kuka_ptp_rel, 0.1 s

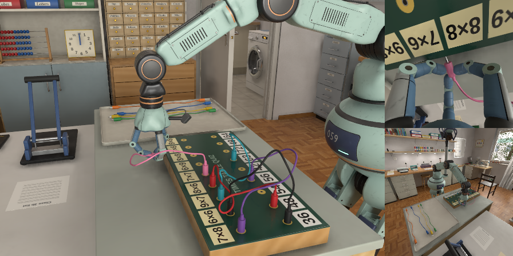R joints 2 62 54 0 58 -47, 660 -28 32, 0 -1 -100, 71 71 0, 13, tips 0 -14 132, 14 9 132, -12 6 132. Torso joints 302. Base. Camera 768 777 436, -24 -90 -37, -96 26 0

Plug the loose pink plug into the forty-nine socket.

PTP_REL {A1 0.00, A2 -0.47, A3 0.51, A4 -0.01, A5 -0.05, A6 0.00}
GRIP(0.4)
